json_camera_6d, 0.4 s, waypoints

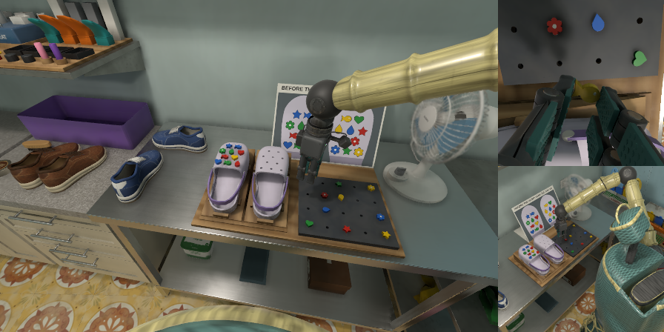R 176 20 660, 0 74 67, -50 58 -64, 24. Base. Camera 614, 0 -74 -67
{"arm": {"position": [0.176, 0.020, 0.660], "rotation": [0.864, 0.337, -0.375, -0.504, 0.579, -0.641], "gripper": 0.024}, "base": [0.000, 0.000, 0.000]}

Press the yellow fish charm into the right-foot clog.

{"arm": {"position": [0.139, -0.026, 0.665], "rotation": [0.984, -0.120, 0.129, 0.176, 0.659, -0.731], "gripper": 0.018}, "base": [0.000, 0.000, 0.000]}
